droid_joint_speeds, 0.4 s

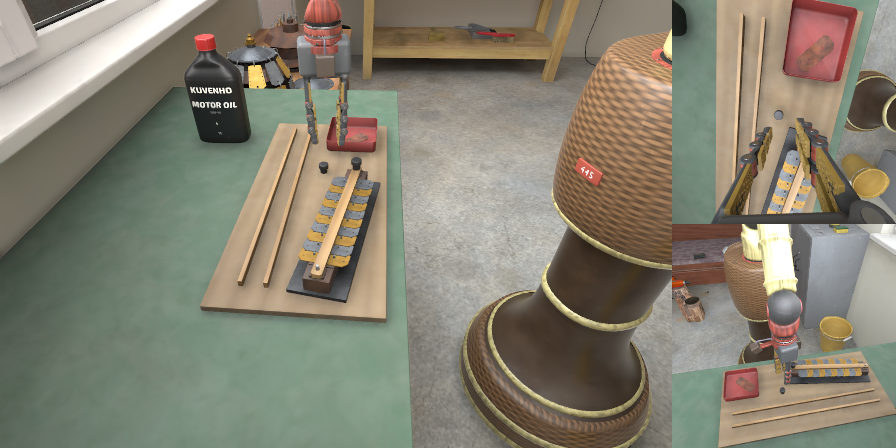R joints 19 36 31 72 0 42 -99, 657 -215 113, 0 0 -100, -98 17 1, 38. Torso joints 324. Camera 824 507 504, -18 -74 -65, -97 26 -2

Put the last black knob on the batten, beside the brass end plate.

[0.04, 0.21, 0.01, -0.14, 0.01, -0.09, -0.43, 0.71, 0.000]
